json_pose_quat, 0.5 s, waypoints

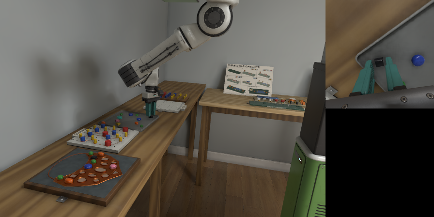R 652 -368 30, 0 0 -100, 49 87 0, 25. Base. Camera 279 904 431, 22 -94 -27, -97 -25 5
{"arm": {"position": [0.652, -0.368, 0.030], "rotation": [0.001, 0.255, 0.967, 0.001], "gripper": 0.025}, "base": [0.000, 0.000, 0.000]}

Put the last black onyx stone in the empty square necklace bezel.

{"arm": {"position": [0.651, -0.367, 0.020], "gripper": 0.000}}
